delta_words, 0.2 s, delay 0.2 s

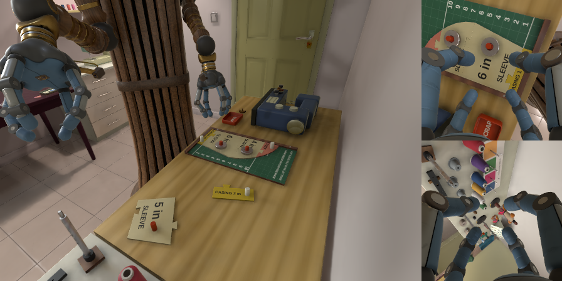R -319 182 350, 24 67 -70, -1 -72 -69, 60, tips 0 -40 179, 39 0 179, 0 39 179, -39 0 179. L 2 405 850, 11 91 -40, -87 -10 -48, 80, tips 0 50 179, 50 0 179, 0 -50 179, -49 0 179. Base. Camera 557, -3 55 84, 100 5 0

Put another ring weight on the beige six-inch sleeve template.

done
